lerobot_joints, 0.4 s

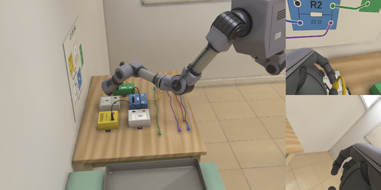R joints 1 14 131 0 -84 14, 468 -339 209, 20 -8 -98, 97 -15 21, 11, tips 16 28 108, 23 65 109, 5 44 74, -11 40 66, -27 38 59. L joints 28 14 70 16 -52 56, 682 369 100, 39 -52 -76, -69 -71 13, 0, tips 15 -35 108, 22 -55 109, 5 -45 62, -12 -43 55, -28 -40 51. Torso joints 599. Base. Camera -792 1485 918, 67 -61 -42, -69 -72 -6
{"right_j1.pos": 0.8, "right_j2.pos": 13.8, "right_j3.pos": 130.7, "right_j4.pos": 0.3, "right_j5.pos": -83.6, "right_j6.pos": 14.3, "right_grip.pos": 11, "right_thumb_x.pos": 15.5, "right_thumb_y.pos": 28.4, "right_thumb_z.pos": 108.1, "right_index_x.pos": 22.5, "right_index_y.pos": 64.7, "right_index_z.pos": 109.3, "right_middle_x.pos": 5.0, "right_middle_y.pos": 43.7, "right_middle_z.pos": 74.2, "right_ring_x.pos": -11.3, "right_ring_y.pos": 39.9, "right_ring_z.pos": 66.1, "right_little_x.pos": -27.1, "right_little_y.pos": 37.6, "right_little_z.pos": 59.2, "left_j1.pos": 27.8, "left_j2.pos": 14.2, "left_j3.pos": 70.2, "left_j4.pos": 16.2, "left_j5.pos": -52.1, "left_j6.pos": 56.3, "left_grip.pos": 0, "left_thumb_x.pos": 14.8, "left_thumb_y.pos": -34.8, "left_thumb_z.pos": 108.4, "left_index_x.pos": 21.6, "left_index_y.pos": -55.2, "left_index_z.pos": 109.3, "left_middle_x.pos": 5.0, "left_middle_y.pos": -45.0, "left_middle_z.pos": 62.4, "left_ring_x.pos": -11.8, "left_ring_y.pos": -43.4, "left_ring_z.pos": 55.4, "left_little_x.pos": -27.7, "left_little_y.pos": -40.0, "left_little_z.pos": 51.1, "t1.pos": 598.8, "forward.pos": 0.0, "left.pos": 0.0, "turn_left.pos": 0.0}

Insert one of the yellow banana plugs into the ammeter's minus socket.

{"right_j1.pos": 0.8, "right_j2.pos": 13.8, "right_j3.pos": 130.7, "right_j4.pos": 0.2, "right_j5.pos": -83.6, "right_j6.pos": 14.3, "right_grip.pos": 11, "right_thumb_x.pos": 16.0, "right_thumb_y.pos": 27.8, "right_thumb_z.pos": 108.0, "right_index_x.pos": 23.2, "right_index_y.pos": 65.1, "right_index_z.pos": 109.2, "right_middle_x.pos": 5.0, "right_middle_y.pos": 43.6, "right_middle_z.pos": 74.1, "right_ring_x.pos": -11.5, "right_ring_y.pos": 39.9, "right_ring_z.pos": 66.2, "right_little_x.pos": -26.7, "right_little_y.pos": 37.8, "right_little_z.pos": 58.4, "left_j1.pos": 27.3, "left_j2.pos": 13.5, "left_j3.pos": 69.1, "left_j4.pos": 15.6, "left_j5.pos": -50.6, "left_j6.pos": 56.2, "left_grip.pos": 0, "left_thumb_x.pos": 17.2, "left_thumb_y.pos": -42.8, "left_thumb_z.pos": 105.4, "left_index_x.pos": 20.6, "left_index_y.pos": -48.1, "left_index_z.pos": 105.2, "left_middle_x.pos": 5.0, "left_middle_y.pos": -44.5, "left_middle_z.pos": 62.8, "left_ring_x.pos": -11.6, "left_ring_y.pos": -42.8, "left_ring_z.pos": 55.5, "left_little_x.pos": -27.3, "left_little_y.pos": -39.5, "left_little_z.pos": 51.4, "t1.pos": 598.8, "forward.pos": 0.0, "left.pos": -0.2, "turn_left.pos": 0.0}
